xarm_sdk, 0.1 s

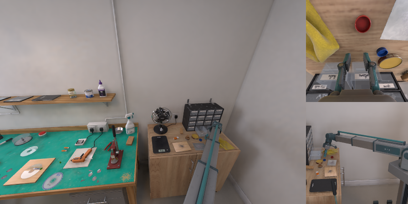R 432 -829 33, 24 -13 -96, 45 89 0, 35. Base. Camera 33 121 861, 77 -48 -43, -53 -85 0
arm.set_servo_cartesian([431.8, -828.6, 33.0, -179.8, 15.9, 153.2])
arm.set_gripper_position(312)
base.move(0.0, 0.0, 0.0)

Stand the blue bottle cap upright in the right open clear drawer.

arm.set_servo_cartesian([431.3, -792.1, 57.7, -179.9, 13.1, 156.8])
arm.set_gripper_position(423)
base.move(0.1, 0.1, 0.0)
